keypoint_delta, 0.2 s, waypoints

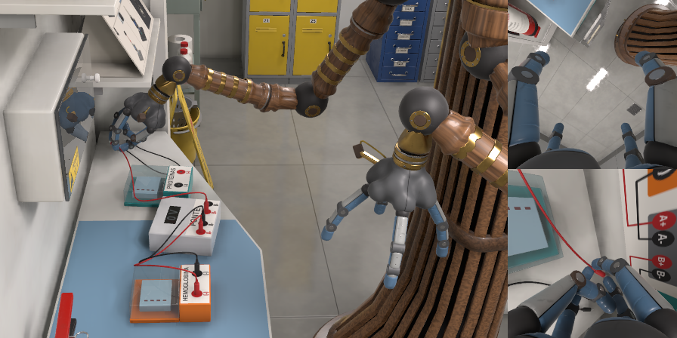R -353 1029 1809, -58 80 -14, -54 -25 81, 0, tips 0 34 121, 12 0 179, 0 45 178, -9 -1 178. L 276 809 1087, -10 99 3, 6 -2 100, 195, tips 0 110 179, 110 0 179, 0 -110 179, -110 0 179. Base. Camera 1127, 2 52 86, 100 -3 0

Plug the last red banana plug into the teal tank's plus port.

R519475507496495491498498493t500500501i487500492m500500500r513499492 L499501499 B500500500
